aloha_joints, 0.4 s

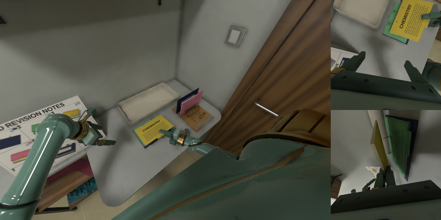R joints -13 27 -19 92 -30 18 132, 408 -190 74, 84 51 -19, -21 -2 -98, 5. L joints 37 21 -38 98 83 -107 5, 478 81 186, 15 -41 -90, -95 -30 -2, 110. Torso joints 408. Base. Head -31 50. Camera 110 -40 681, 55 -33 -77, -51 -86 0
[0.647, 0.364, -0.660, 1.719, 1.454, -1.860, 0.085, 1.00, -0.226, 0.465, -0.337, 1.610, -0.527, 0.318, 2.310, 0.05, 0.408, 0.000, 0.000, 0.000, -0.537, 0.872]

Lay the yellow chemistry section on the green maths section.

[0.647, 0.364, -0.660, 1.717, 1.454, -1.860, 0.083, 1.00, -0.199, 0.463, -0.347, 1.593, -0.521, 0.318, 2.316, 0.00, 0.408, 0.000, 0.000, 0.000, -0.537, 0.872]
